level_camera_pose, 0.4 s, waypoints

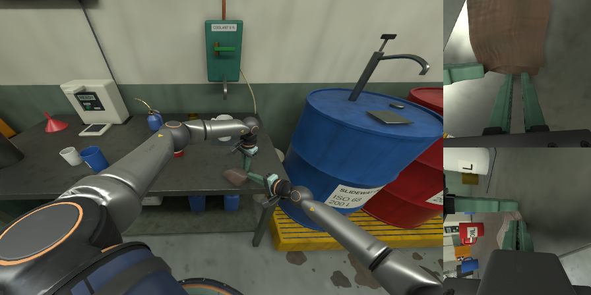R 129 514 426, -52 44 73, 31 90 -32, 2. L 111 522 484, 1 100 -1, -67 2 74, 12. Camera 1396, 0 64 77, 100 0 0
R532628356448544573531590468002 L528630371501600499433502574012

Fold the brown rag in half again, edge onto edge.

R534629358448544573531590468004 L528631371502600498433502574012
